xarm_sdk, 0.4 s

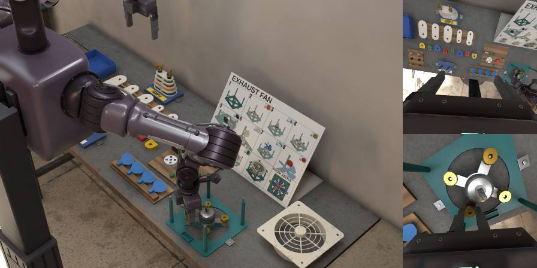R 302 -287 40, 0 0 -100, -46 -89 0, 25. L 511 115 467, 0 0 -100, 0 -100 0, 110. Base. Camera -576 -1173 1452, 55 52 -65, 68 -73 -1
right.set_servo_cartesian([302.0, -286.8, 39.9, -179.8, 0.0, -27.1])
right.set_gripper_position(190)
left.set_servo_cartesian([510.6, 114.7, 466.6, -179.9, 0.0, 0.0])
left.set_gripper_position(850)
base.move(0.0, 0.0, 0.0)

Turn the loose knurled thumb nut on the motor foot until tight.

right.set_servo_cartesian([301.4, -286.5, 40.0, -179.8, 0.1, -70.3])
right.set_gripper_position(303)
left.set_servo_cartesian([510.4, 114.5, 466.8, -179.9, 0.0, 0.0])
base.move(-0.1, -0.1, 0.0)
